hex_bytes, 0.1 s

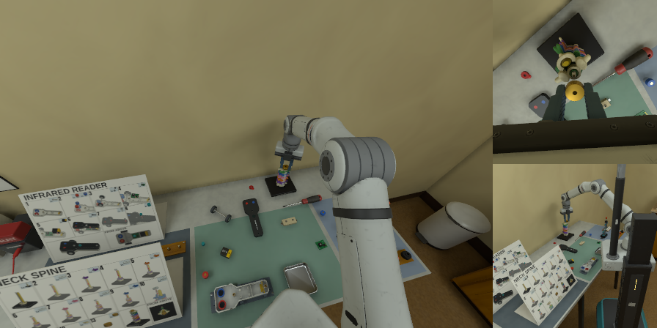R 180 603 567, 1 100 1, 95 -1 -32, 25. Base. Head 50 46. Camera 796, 0 72 69, 100 0 0

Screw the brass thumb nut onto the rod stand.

8208037FA800800800D08800800800800800
